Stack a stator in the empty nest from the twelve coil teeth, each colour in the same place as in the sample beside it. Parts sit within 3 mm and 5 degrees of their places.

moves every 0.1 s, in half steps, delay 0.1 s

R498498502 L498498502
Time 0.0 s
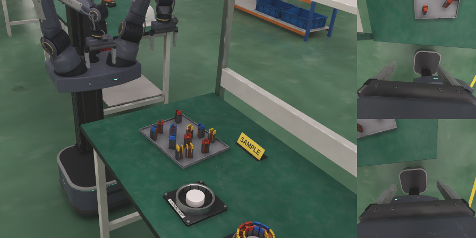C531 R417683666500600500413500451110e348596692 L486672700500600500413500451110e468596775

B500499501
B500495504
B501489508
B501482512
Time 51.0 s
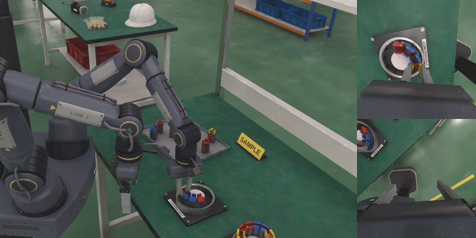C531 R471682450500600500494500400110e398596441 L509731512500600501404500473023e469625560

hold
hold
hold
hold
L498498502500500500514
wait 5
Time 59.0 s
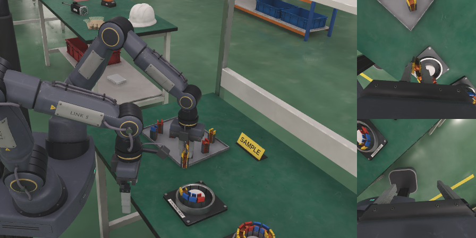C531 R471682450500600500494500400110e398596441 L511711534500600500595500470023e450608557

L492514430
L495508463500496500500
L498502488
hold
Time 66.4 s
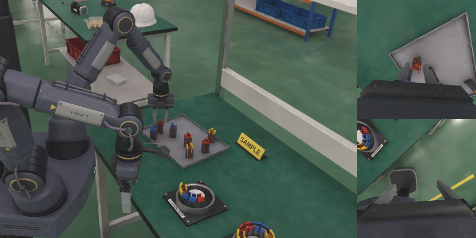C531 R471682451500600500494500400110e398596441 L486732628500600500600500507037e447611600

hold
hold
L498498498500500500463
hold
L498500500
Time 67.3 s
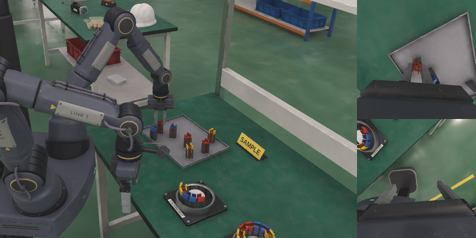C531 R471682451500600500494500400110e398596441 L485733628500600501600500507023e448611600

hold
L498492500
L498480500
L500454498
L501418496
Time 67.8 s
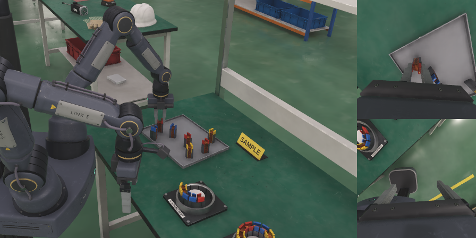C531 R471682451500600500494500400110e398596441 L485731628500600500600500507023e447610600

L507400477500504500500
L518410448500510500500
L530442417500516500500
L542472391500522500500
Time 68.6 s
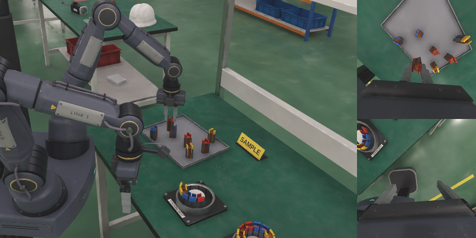C531 R471682451500600500494500400110e398596441 L498711594500600501599500484023e438601587

L549498366500526500500
L549498368500526500500
L551498366498528498500
L551498368498528498500e544526448
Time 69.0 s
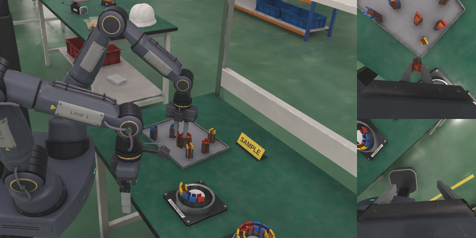C531 R471682451500600500494500400110e398596441 L508711566500600501594501465023e446603575

L549496368498528500500
L549496368500526500500
L549498370500526500500
L549500370500526498500
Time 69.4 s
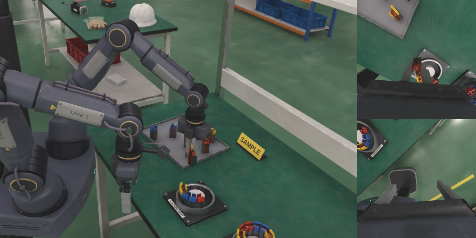C531 R471682451500600500494500400110e398596441 L518711538500600501585501447023e455610563

L546504373498526498500
L543510385498524500500
L533514412498518500500
L520514442498512500500
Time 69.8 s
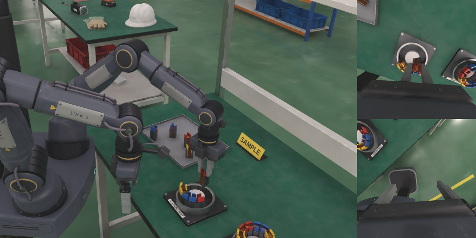C531 R471682450500600500494500400110e398596441 L527713512500600501574501433023e463621548

L509506477500506498500
hold
hold
hold
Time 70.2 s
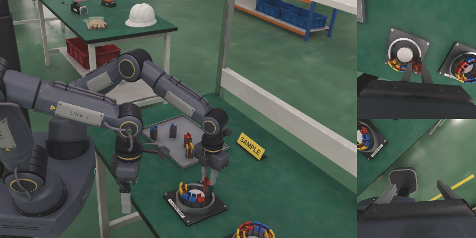C531 R471682450500600500494500400110e397596441 L529714506500600501571500430023e466627543

hold
hold
L499498506
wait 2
L498496502
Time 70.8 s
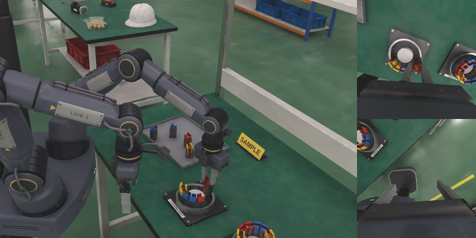C531 R471682450500600500494500400110e398596441 L530714507500600501571500430023e466627543

hold
L498498502
L498506502498500500500
L498518500
L498528502
L496532501
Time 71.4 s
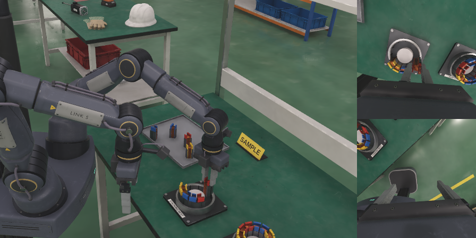C531 R471682450500600500494500400110e398596441 L530716507500600500571500430023e466628543

L495528503
L494524501
L496522501
L498522502
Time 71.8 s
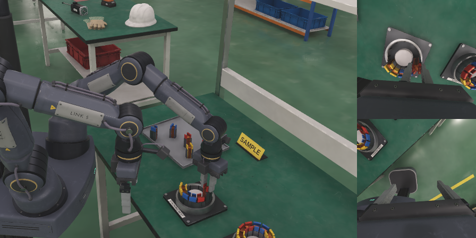C531 R471682450500600500494500400110e398596441 L529723507500600500571500430023e467630542

L498520502
L498518502
L500518502
L500518502
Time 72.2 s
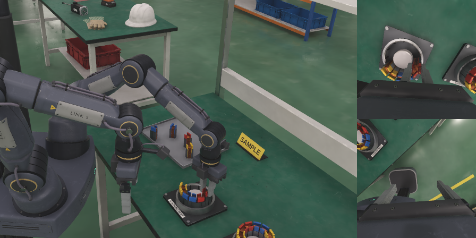C531 R471682450500600500494500400110e398596441 L529728507500600500571500430023e468632541

L498514502
L498510502
L498504502
hold
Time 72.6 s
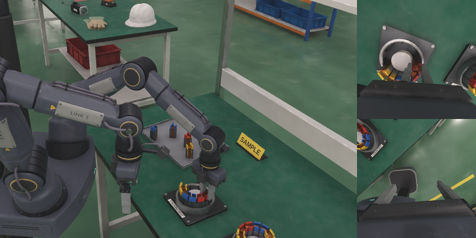C531 R471682450500600500494500400110e398596441 L529731507500600500571500430023e469634541

hold
L498500502500500500514
hold
hold
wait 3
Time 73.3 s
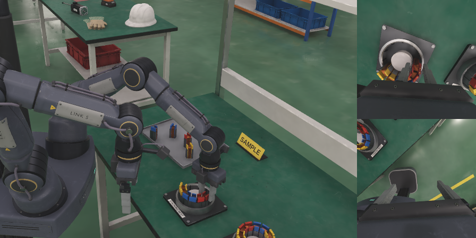C531 R471682450500600500494500400110e398596441 L529732507500600500571500430037e469634541

L500492502
L500480502
L499462504
L499444508
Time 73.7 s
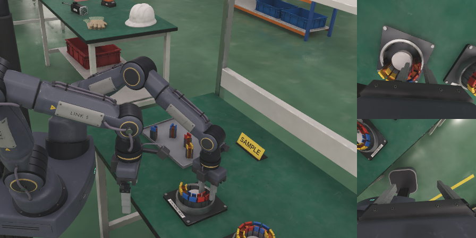C531 R471682450500600500494500400110e398596441 L529729507500600500571500430037e469633541

L499446524
L504466555
L508488588
L512496615
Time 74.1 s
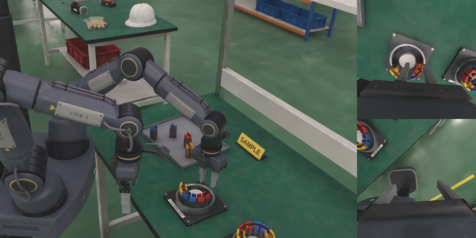C531 R470682450500600500494500400110e398596441 L530721515500600500571500430037e467627545

L511498625
L511498633
L512500629
L512498627
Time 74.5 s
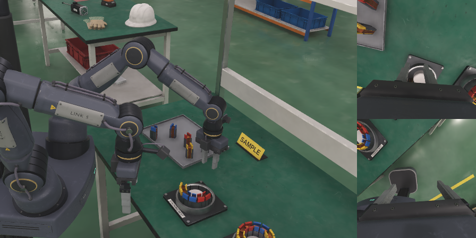C531 R471682451500600500494500400110e398596441 L533720540500600500571500430037e468623559

L512498629
L512498629
L512500629
L514500631
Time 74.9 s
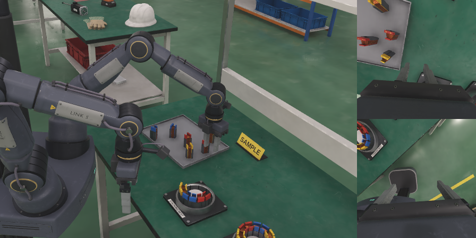C531 R471682451500600500494500400110e398596441 L537720567500600500571500430037e468623573

L514498629
L512500629
L511504621
L510514617
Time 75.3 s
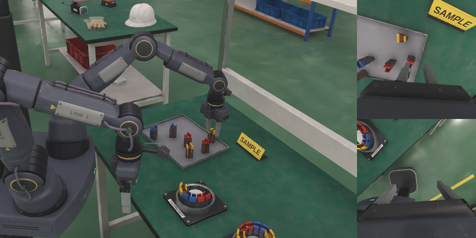C531 R471682451500600500494500400110e398596441 L540721594500600500571500430037e469627586

L507518590
L504516557
L502508527
hold
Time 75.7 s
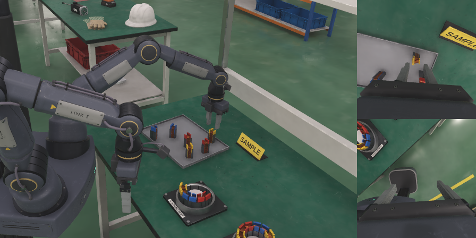C531 R471682451500600500494500400110e398596441 L542724610500600500571500430037e472634594

L498500502
hold
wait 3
L499498496
hold
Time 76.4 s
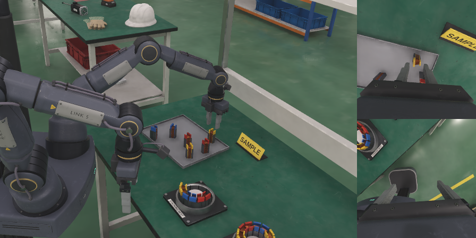C531 R471682451500600500494500400110e398596441 L542724611500600500571500430037e472635595

hold
hold
L496508499
L496520497
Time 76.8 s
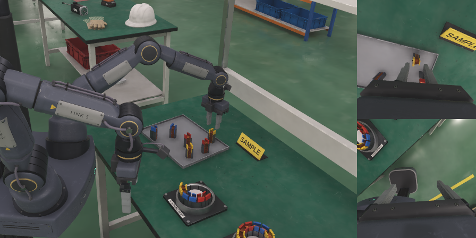C531 R471682451500600500494500400110e398596441 L543724611500600500571500430037e472635595

L496530499500500502500
L498532500
L498528500
L498520498
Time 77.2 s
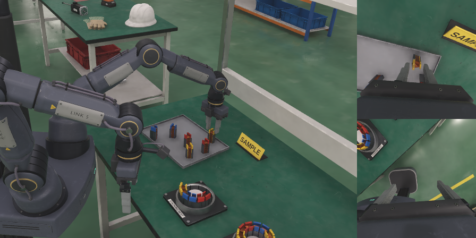C531 R471682451500600500494500400110e398596441 L542731611499600500571500430037e473637595

L498508500
hold
hold
L498498500500500500463
hold
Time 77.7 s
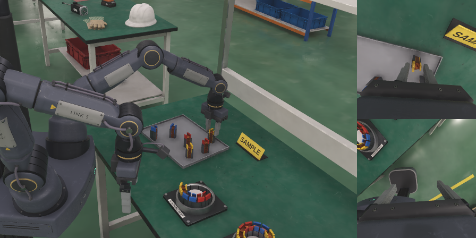C531 R471682451500600500494500400110e398596441 L542733611499600500571500430037e474639595

hold
hold
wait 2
L498496500
L498486500
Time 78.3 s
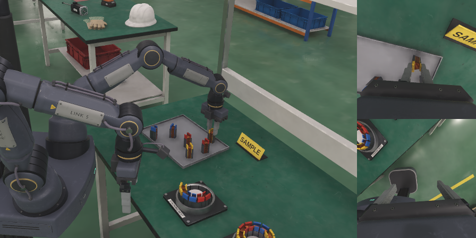C531 R471682451500600500494500400110e398596441 L542733611499600500571501430023e474639595

L498470500
L498436498500502498500
L499406492500506498500
L496400469500522500500
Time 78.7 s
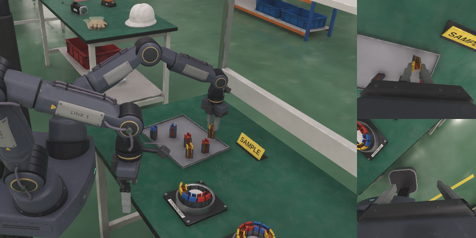C531 R471682451500600500494500400110e398596441 L542724610500600500570500429023e473636595

L494422445500542500500
L491456420500560500500
L492480402500574500500
L489494393500580500500
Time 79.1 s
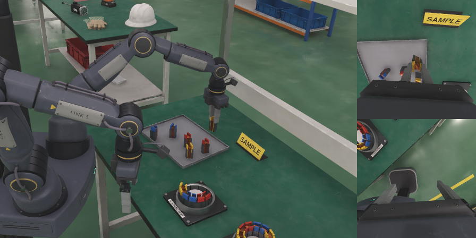C531 R471682451500600500494500400110e398596441 L541711597500600500542500409023e468626591

L489498393500582500500
L489498389500584500500
L489498389500584500500
L489496389500584500500
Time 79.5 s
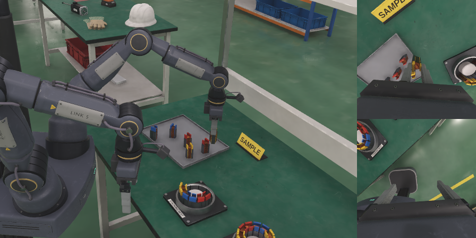C531 R471682451500600500494500400110e398596441 L539711575500600500484500401023e466623585

L489496391500584500500
L489498389500584500500
L489498391500582500500
L489498393500582500500
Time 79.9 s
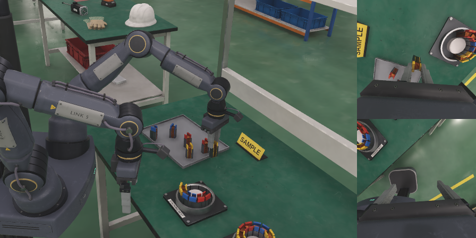C531 R471682451500600500494500400110e398596441 L536711552500600501431500428023e468623578

L489498391498584500500
L489498393498582500500
L489500395500582500500
L490506400500578500500
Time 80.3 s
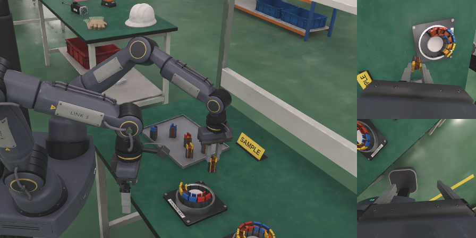C531 R471682451500600500494500400110e398596441 L534711529500600500402500480023e470626570

L492514412500568500500
L493514438500546500500
L495510467498526500500
hold
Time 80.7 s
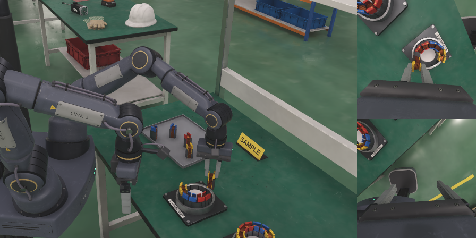C531 R471682450500600500494500400110e398596441 L532714513500600501402500522023e474632560

L498500500
L498496502500500500500
hold
hold
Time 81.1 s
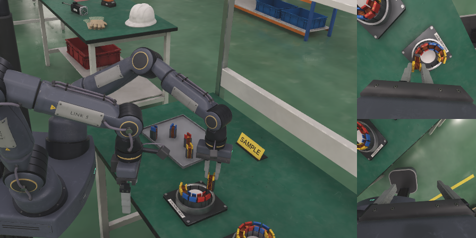C531 R471682450500600500494500400110e398596441 L532714512500600500403500525023e474633560

hold
hold
hold
L497498504
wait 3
L498508500500500498500
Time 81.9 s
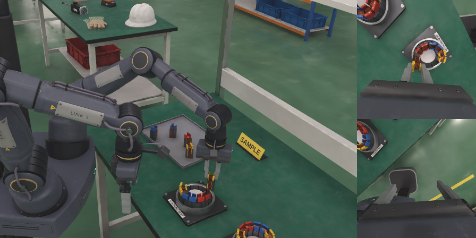C531 R471682450500600500494500400110e398596441 L532714513500600500403500525023e474632560

L498518500
L496528499e510518501
L496532501
L496530501500502500500
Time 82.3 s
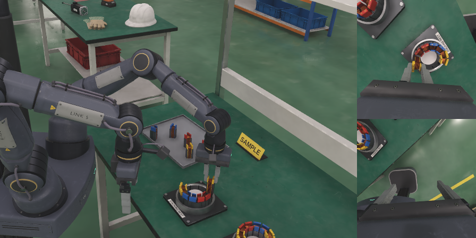C531 R471683450500600500494500400110e398596441 L532719512500600500403500525023e475634560

L494524501
L496522501
L498520502
L498520502
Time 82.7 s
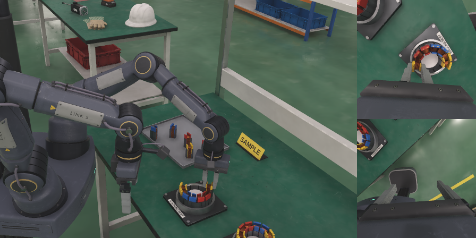C531 R471682450500600500494500400110e397596441 L532725512500600501403500526023e476636560

L498520500
L498518500
L500516502
L498514502
